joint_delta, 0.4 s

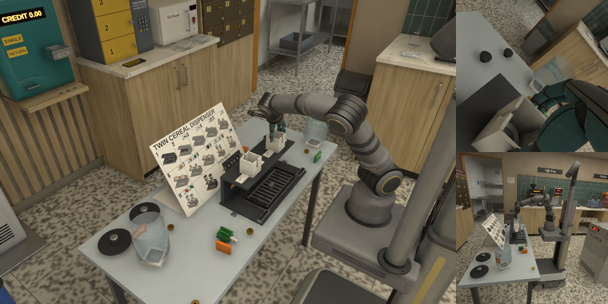R joints -52 31 -65 100 -9 60 86, 474 -100 197, 0 1 -100, 1 -100 -1, 54, tips 13 6 104, 20 73 105, 5 73 105. Torso joints 475. Base. Camera -21 898 887, 49 -66 -57, -81 -59 -1

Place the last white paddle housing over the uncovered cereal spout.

R498500500501500500501515t500490500i500509500m500510500 B500500500
